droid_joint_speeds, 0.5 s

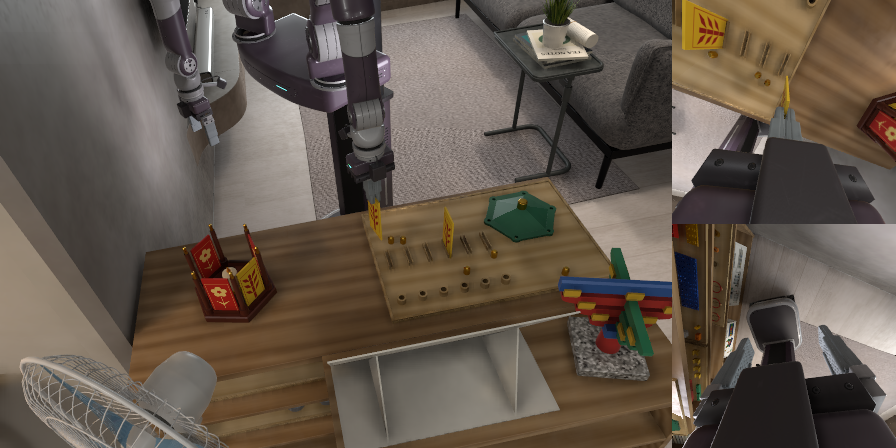R joints -14 21 38 116 1 3 12, 329 -117 170, 0 -1 -100, 0 -100 1, 94. L joints 64 20 31 118 -2 10 12, 192 460 198, -1 1 -100, 96 -27 -1, 3. Torso joints 780. Base. Camera 769 1152 996, -40 -60 -70, -77 63 -10

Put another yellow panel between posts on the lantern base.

[0.00, 0.00, 0.00, 0.00, 0.00, 0.00, 0.00, 0.00, -0.80, -0.11, 0.07, 0.13, -0.10, -0.06, 1.58, 1.00, 0.000, 0.000, 0.000, 0.000]
